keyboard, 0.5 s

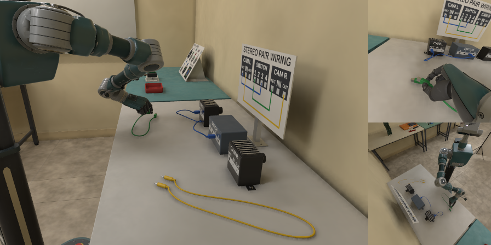R -187 428 1183, 28 87 42, 95 -19 -24, 0, tips 29 47 120, 23 70 127, 5 40 64, -10 38 59, -21 38 54. Base. Camera 463, 0 37 93, 100 0 0

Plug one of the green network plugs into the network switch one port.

> d34 r6 s40 i6 e12 j15
